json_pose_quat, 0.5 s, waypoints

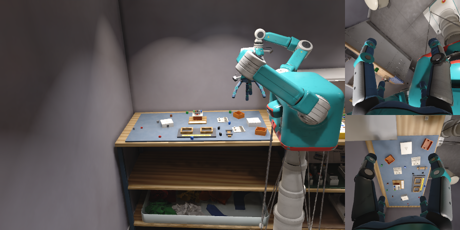R 148 -552 440, 9 0 -100, 70 71 6, 126, tips 0 -73 123, 72 0 123, 0 72 123, -72 0 123. L 266 59 427, 1 50 -87, -1 -87 -50, 126, tips 0 73 123, 73 0 123, 0 -73 123, -73 0 123. Base. Camera 433 1382 864, 15 -92 -37, -99 -14 -7
{"right": {"position": [0.148, -0.552, 0.440], "rotation": [0.041, 0.381, 0.923, 0.016], "gripper": 0.126, "thumb": [0.000, -0.073, 0.123], "index": [0.072, 0.000, 0.123], "middle": [0.000, 0.072, 0.123], "ring": [-0.072, 0.000, 0.123]}, "left": {"position": [0.266, 0.059, 0.427], "rotation": [0.257, -0.966, 0.004, -0.005], "gripper": 0.126, "thumb": [0.000, 0.073, 0.123], "index": [0.073, 0.000, 0.123], "middle": [0.000, -0.073, 0.123], "ring": [-0.073, 0.000, 0.123]}, "base": [0.000, 0.000, 0.000]}

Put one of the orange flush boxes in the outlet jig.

{"right": {"position": [0.153, -0.551, 0.439], "rotation": [0.039, 0.381, 0.924, 0.014]}, "left": {"position": [0.271, 0.060, 0.426], "rotation": [0.256, -0.967, 0.005, -0.003]}, "base": [0.000, 0.000, 0.024]}
